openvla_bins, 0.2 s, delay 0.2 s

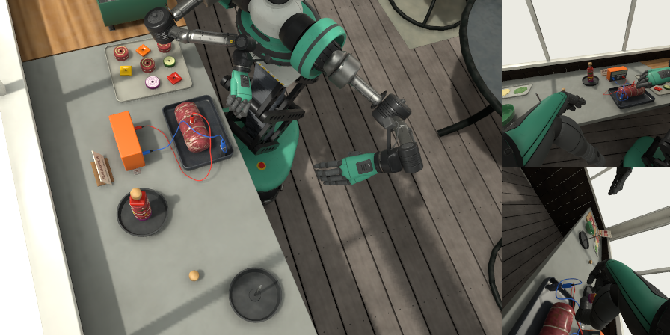R -63 -187 1461, -49 62 61, 37 78 -50, 15, tips 17 26 106, 17 68 108, 6 43 75, -10 40 66, -22 39 59. L 243 -19 1277, -37 -8 93, 88 -35 32, 96, tips 15 12 123, 21 -106 124, 4 -106 125, -13 -107 122, -28 -104 102. Base. Camera 1422, 10 -43 -90

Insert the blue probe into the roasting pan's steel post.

130 117 120 142 167 133 40 128 128 128 128 128 128 128 128 128 128 128 128 128 128 128 128 128 128 128 128 128 255 128 128 128 128 128 128 128 128 128 128 128 128 128 128 128 128 128 128
